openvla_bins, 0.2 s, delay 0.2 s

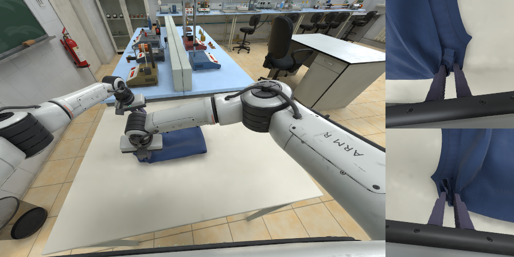R -207 120 559, -25 49 84, 96 -2 29, 19. L -270 -58 725, 13 43 90, -98 20 4, 19. Base. Head -3 48. Camera 1334, 0 -67 -74

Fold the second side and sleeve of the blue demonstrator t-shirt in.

121 129 127 128 124 130 38 121 129 127 127 124 130 37 128 128 128 128 128
